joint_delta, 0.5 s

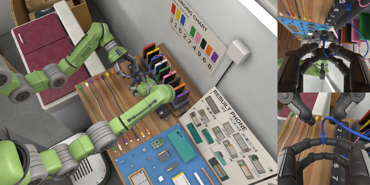R joints -5 25 49 26 93 -128 49, 593 27 155, -15 70 -70, 98 21 0, 3, tips 19 -10 130, 18 9 131, -18 6 129, -18 -6 129. L joints 10 5 49 64 106 -124 -109, 586 60 220, 20 -85 -48, 97 25 -3, 24, tips 18 20 147, 18 -20 147, -18 -20 147, -18 21 147. Torso joints 738. Base. Camera 366 -433 1172, 19 37 -91, 87 -49 -2

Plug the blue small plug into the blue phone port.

R500500500500500500500497t500506497i500489494m500493496r500508496 L470505473504456555467500t500500500i500500500m500500500r500500500 B500500500
